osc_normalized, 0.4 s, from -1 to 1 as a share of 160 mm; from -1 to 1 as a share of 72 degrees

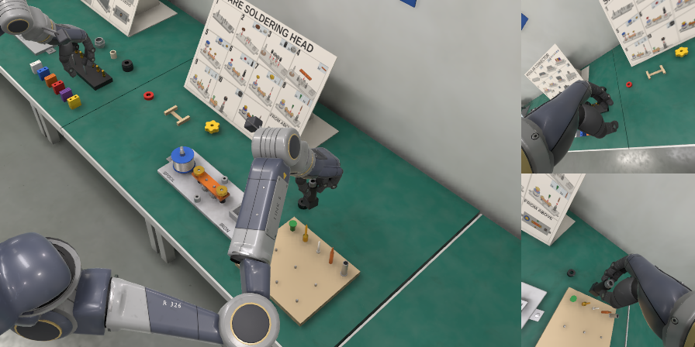R 628 -244 166, 0 0 -100, 100 -7 0, 13, tips 15 32 124, 24 62 125, 6 59 125, -10 43 56, -22 42 51. L 478 398 193, 0 0 -100, -97 -26 0, 33, tips 15 -23 125, 23 -70 125, 7 -70 126, -10 -40 66, -21 -39 60. Base. Camera 11 -756 1097, 45 49 -74, 73 -68 0

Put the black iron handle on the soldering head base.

[-0.215, 0.344, -0.143, -0.001, 0.001, 0.087, 1.00, 0.011, 0.004, 0.000, 0.000, 0.000, 0.000, 0.000, 0.008, 0.006, 0.000, 0.000, 0.000, 0.000, 0.000, 0.000, 0.000, 0.000, 0.000, 0.000, 0.000, 0.000, 0.32, 0.000, 0.000, 0.000, 0.000, 0.000, 0.000, 0.000, 0.000, 0.000, 0.000, 0.000, 0.000, 0.000, 0.000, 0.000, 0.000, 0.000, 0.000]
